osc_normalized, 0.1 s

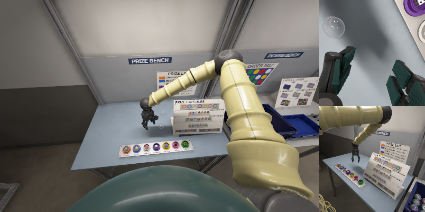R 632 -14 108, -1 0 -100, -59 80 0, 66. Base. Camera 130 -14 826, 69 -12 -71, -17 -99 0

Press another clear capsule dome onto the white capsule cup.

[0.133, -0.109, -0.011, -0.001, 0.004, -0.116, -0.18, 0.000, 0.000, 0.000]
